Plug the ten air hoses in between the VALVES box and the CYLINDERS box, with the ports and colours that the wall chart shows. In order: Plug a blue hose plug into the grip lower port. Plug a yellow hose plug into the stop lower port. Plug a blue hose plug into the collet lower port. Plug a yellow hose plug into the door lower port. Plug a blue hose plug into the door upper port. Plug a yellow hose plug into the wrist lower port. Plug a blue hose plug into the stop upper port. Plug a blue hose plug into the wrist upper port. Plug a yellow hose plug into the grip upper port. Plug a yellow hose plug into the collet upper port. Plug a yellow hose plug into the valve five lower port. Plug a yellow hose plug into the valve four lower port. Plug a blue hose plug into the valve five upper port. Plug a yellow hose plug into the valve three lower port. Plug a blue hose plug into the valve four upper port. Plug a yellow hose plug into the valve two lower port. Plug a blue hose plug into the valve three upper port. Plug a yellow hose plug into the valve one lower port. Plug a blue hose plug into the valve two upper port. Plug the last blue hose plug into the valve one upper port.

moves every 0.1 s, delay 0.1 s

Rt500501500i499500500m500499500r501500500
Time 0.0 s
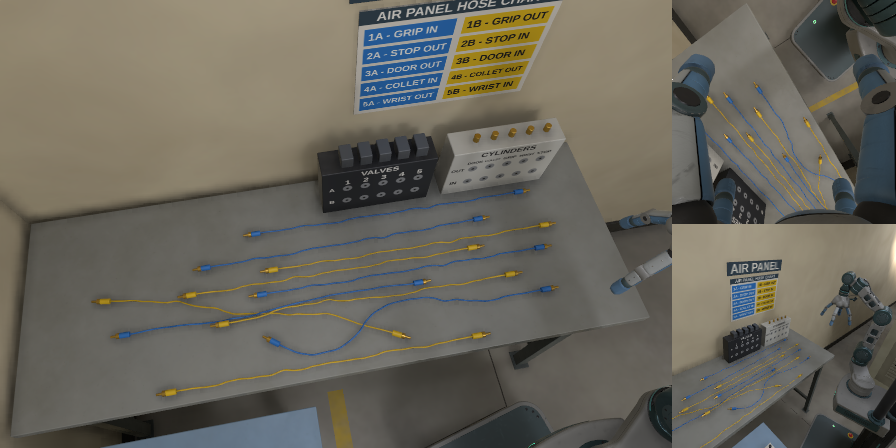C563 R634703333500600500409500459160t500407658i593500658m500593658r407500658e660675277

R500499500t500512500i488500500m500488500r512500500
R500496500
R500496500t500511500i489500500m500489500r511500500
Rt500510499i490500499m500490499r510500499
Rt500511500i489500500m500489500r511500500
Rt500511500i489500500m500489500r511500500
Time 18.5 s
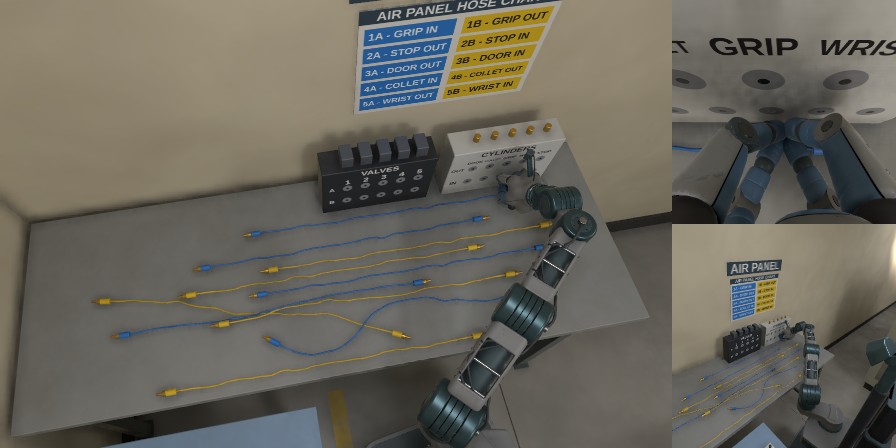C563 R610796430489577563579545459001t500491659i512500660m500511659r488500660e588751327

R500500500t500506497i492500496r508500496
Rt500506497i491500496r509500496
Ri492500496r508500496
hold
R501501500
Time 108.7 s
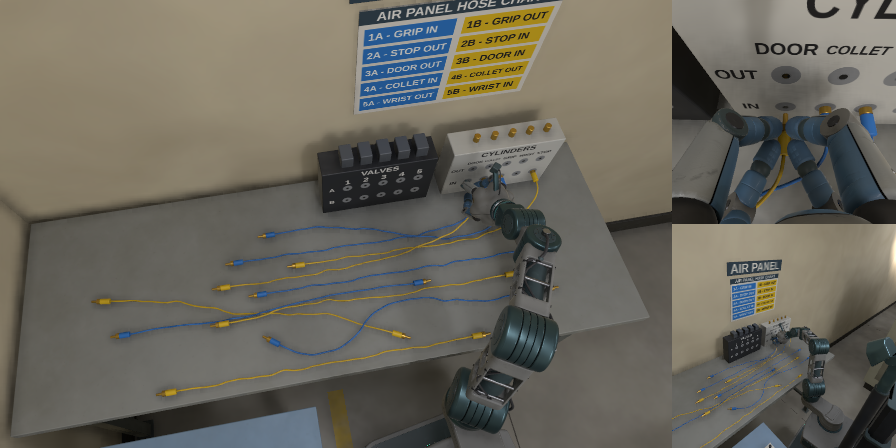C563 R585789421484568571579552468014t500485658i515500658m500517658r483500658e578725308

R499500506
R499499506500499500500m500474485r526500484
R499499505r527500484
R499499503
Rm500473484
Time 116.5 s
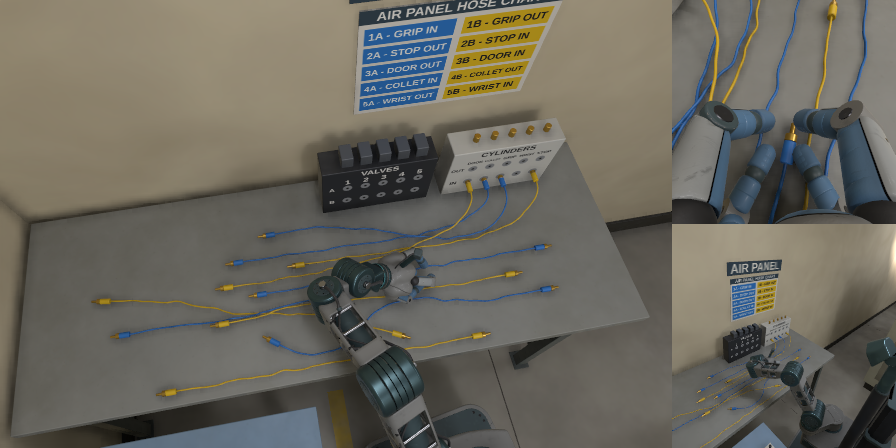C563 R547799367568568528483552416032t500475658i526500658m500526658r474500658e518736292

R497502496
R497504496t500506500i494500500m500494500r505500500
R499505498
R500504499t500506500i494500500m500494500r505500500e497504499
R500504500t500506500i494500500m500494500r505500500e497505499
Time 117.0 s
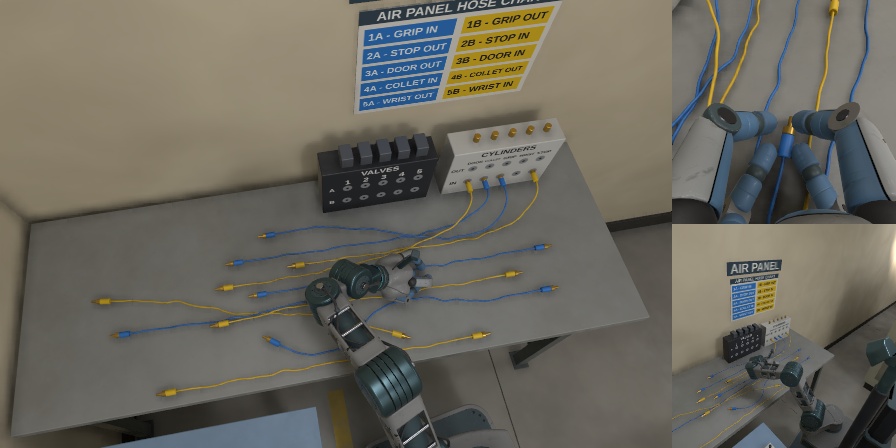C563 R546800366568568529483552416022t500480658i522500658m500521658r478500657e517737290

R500504500t500506499i494500499m500501500r505500500e498504499
R500504500t500506500i494500500m500501500r505500500
Rt500506500i494500500r506500500
Rt500505500i495500500r506500500
Rt500506499i494500499m500501500r507500499
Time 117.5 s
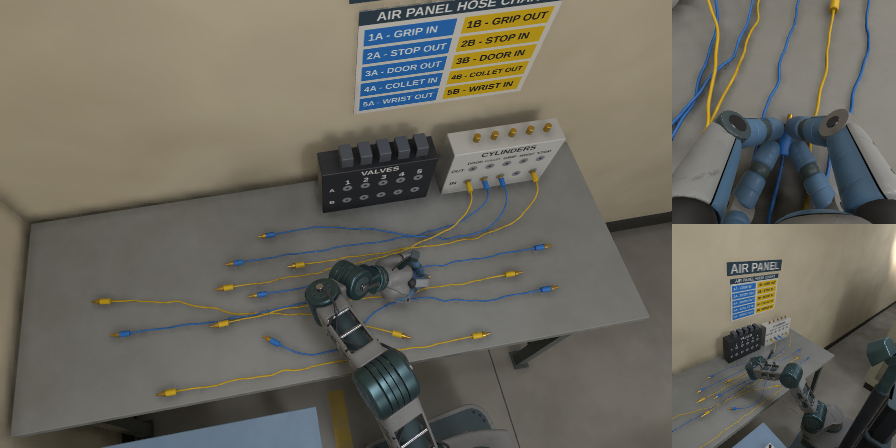C563 R546800366567568529483552416013t500488658i514500658m500520657r481500658e516737290

Rt500506499i494500499r508500499
Rt500495499i503500499m500495500r503500498
Rt500494499m500494500
Rm500493500r503500497
Rm500493499r504500497
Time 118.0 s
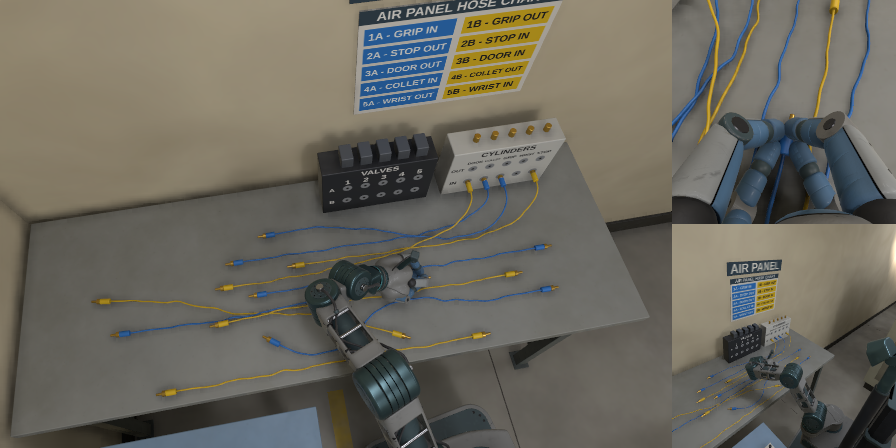C563 R546800365568568529483552416014t500486657i514500658m500519658r482500659e516738290

Rm500492499r505500497
Rm500492498r506500497
Rr507500497
Rm500492497r508500497
Rr509500497
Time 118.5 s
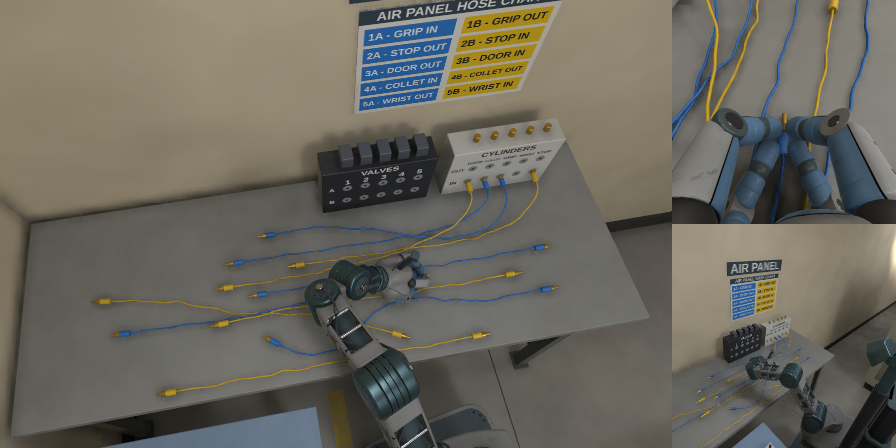C563 R546800365568568529483552416014t500485657i515500657m500518659r481500658e516738290

Rm500491496
Rr510500496
Rr511500496
Rm500490495
Rr512500496
Rm500489494r512500495
Rr513500495
Rm500488494
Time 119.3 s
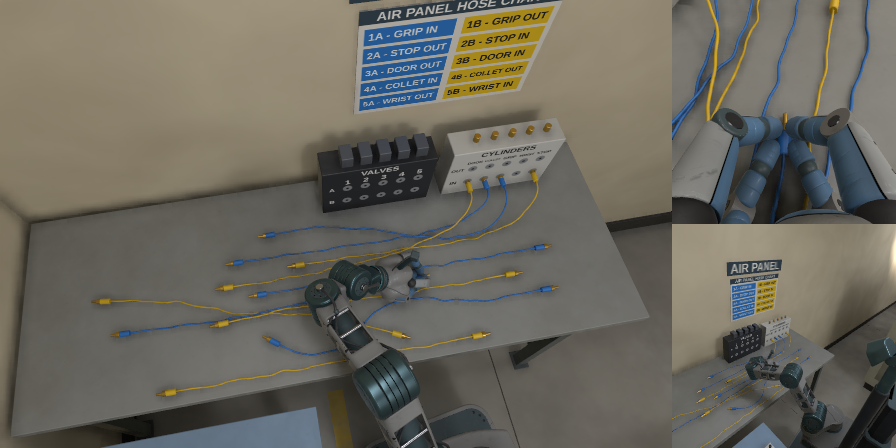C563 R546800365567568529483552416014t500485657i515500657m500518659r482500659e516738290

Rr514500494
R501503500m500487494
R501502500m500487493
R501499500m500486493r515500493
R501495500
R501491500m500485492r516500492
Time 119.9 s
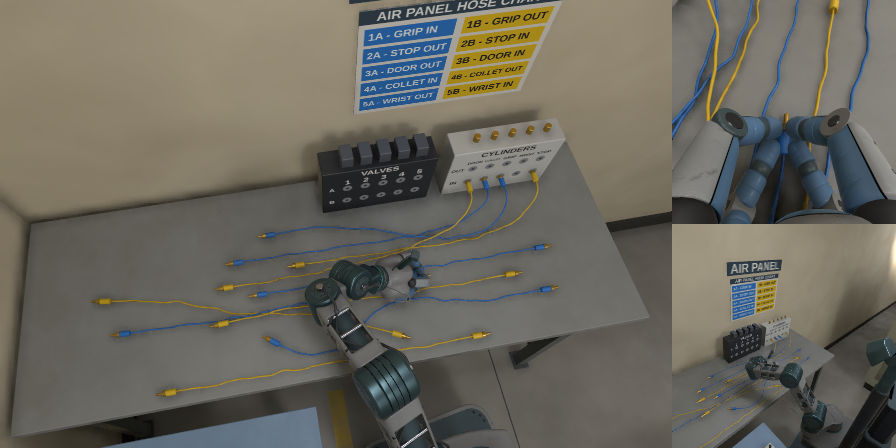C563 R546799365567568529483552416011t500485657i515500657m500515657r485500657e517737290

R502488502500498500500m500488494
R506485506500494500500
R513482513500488500500r512500494
R522480522500481500500
R529478529500475500500
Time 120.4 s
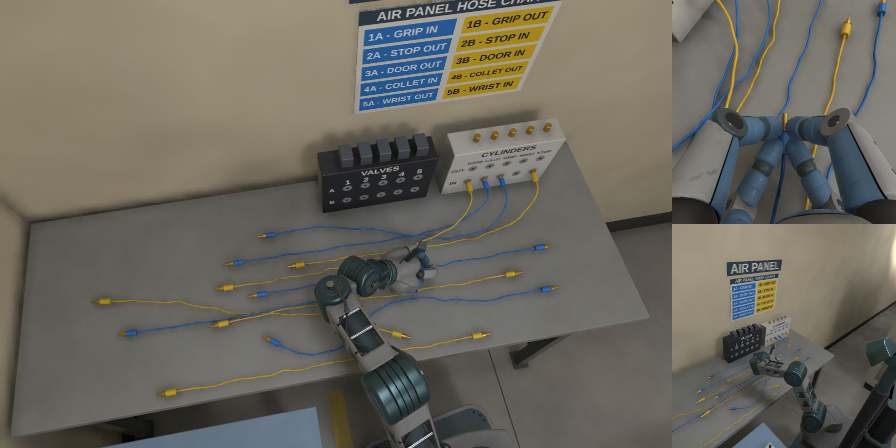C563 R551791371562568539498552414011t500485657i515500657m500515657r486500657e523732285

R533478534500472501500
R534480536500470501500r511500494
R534482536501469500500
R532483536501468500500
R531484537501468501500m500488494
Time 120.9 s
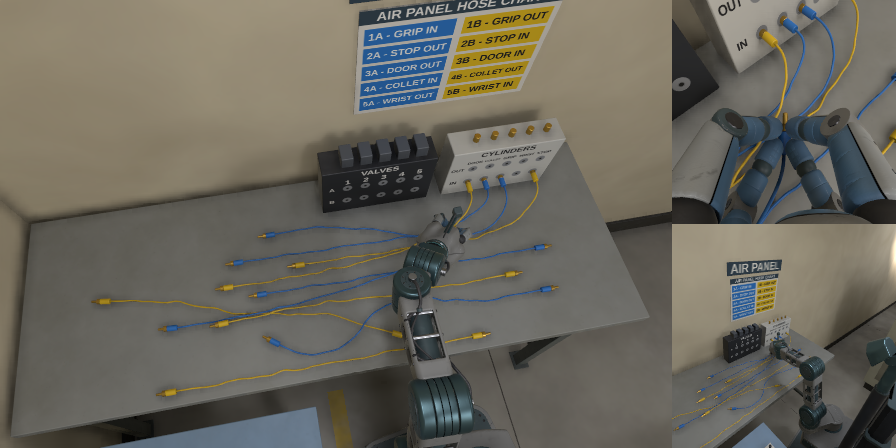C563 R567781391534569565542551425012t500485657i515500657m500515657r486500657e540725279

R532484540501468501500r510500494
R533485542501468501500
R531487542501470501500r510500495
R527490540501474501500
R520493534500480501500
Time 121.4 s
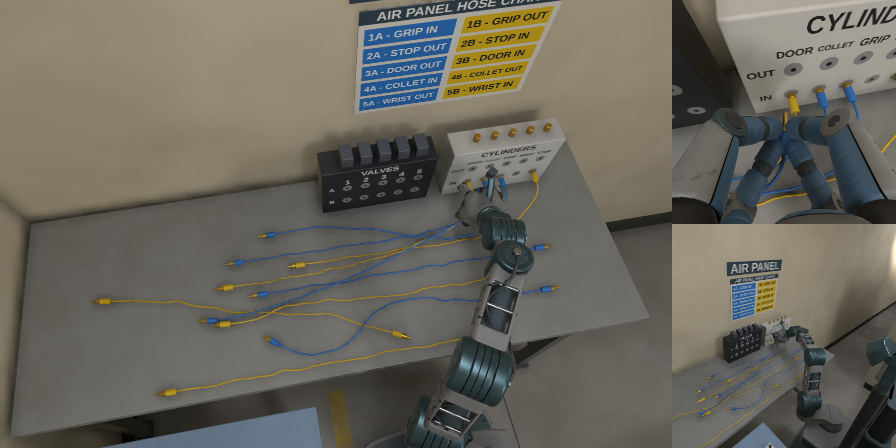C563 R582774412496569573574551456012t500485657i515500657m500515657r486500657e560726298

R512497526500486501500r509500495
R505499516501491501500
hold
hold
Rm500488495r509500496
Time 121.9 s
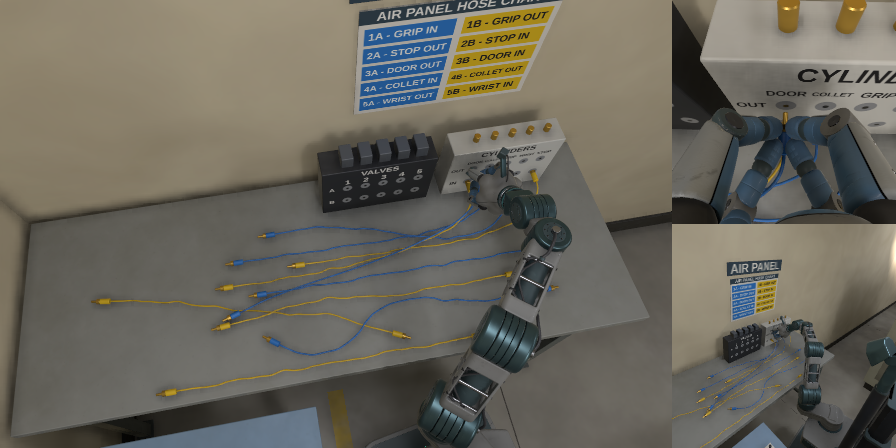C563 R585773419485568572579552467012t500485657i515500657m500515657r485500657e570729308

hold
Rr508500496
hold
Rm500489494
Rm500490494
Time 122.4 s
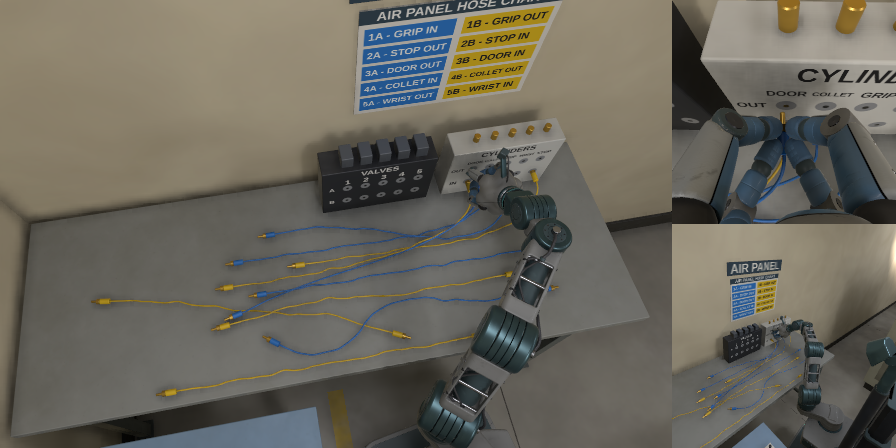C563 R585773419485568572579552467010t500485657i515500657m500514658r484500658e570729308

hold
hold
Rm500492495
R500500501500501500500m500493496r511500495
R500501502500504500500
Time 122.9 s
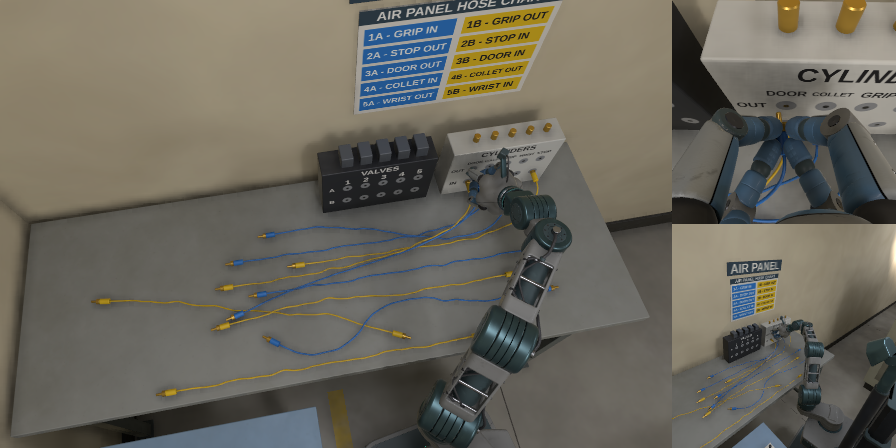C563 R585773420486568572579552466009t500485657i515500657m500512656r483500658e570729308

R499501503500506500500m500494497
R500500503m500495497
R500500504m500495498r512500495
R500500505m500496498
R498500505m500496498r512500494
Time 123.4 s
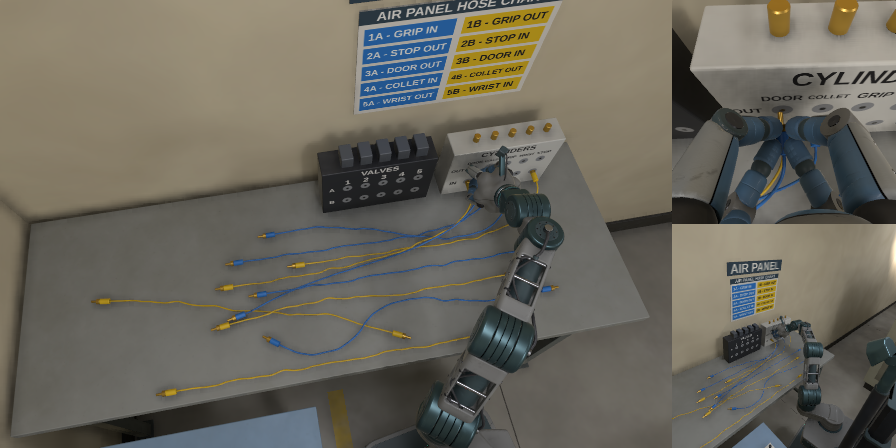C563 R585774422489568572577552462010t500485657i515500657m500514657r484500658e568729309

R499500505m500496498
R499499505
hold
Rm500499500r501500500
Rm500502501r495500502
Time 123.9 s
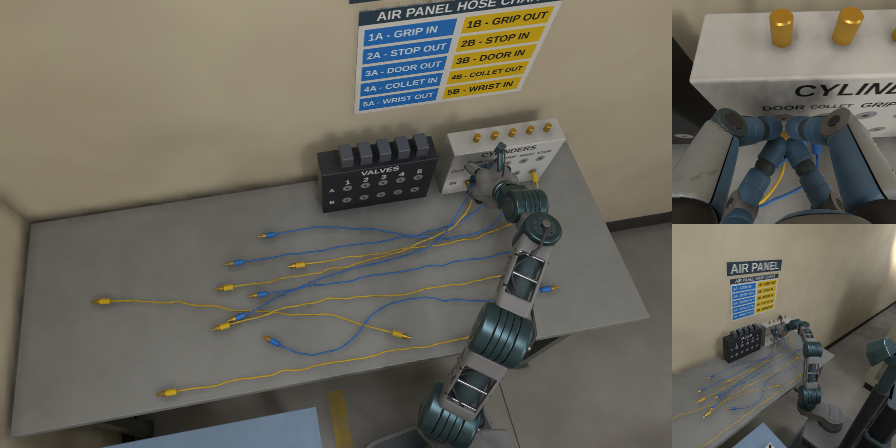C563 R584773423490568572577552462009t500485657i515500657m500513656r491500654e569730310

Rr494500503
hold
hold
Rm500501500
Rr499500500
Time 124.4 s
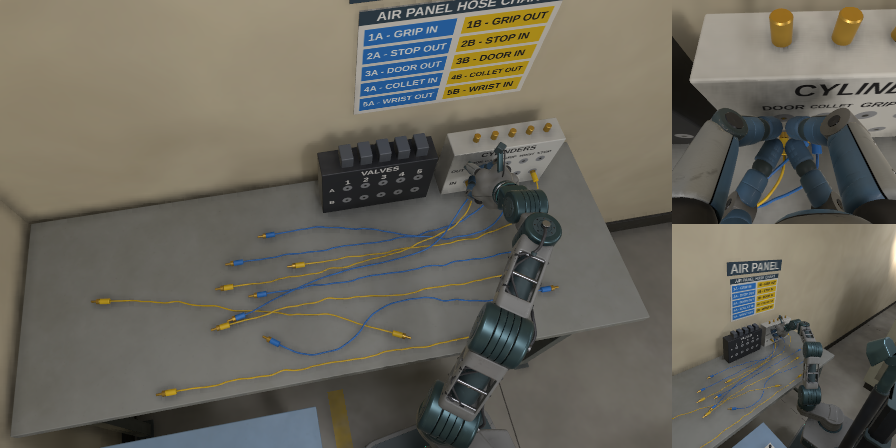C563 R584773423490568572577552462011t500485657i515500657m500515657r486500657e569730310

R500500501
R500499502r499500500
R500499502
R500499502t500498500i502500500m500502500r498500500
R500500502t500488500i512500500m500512500r488500500
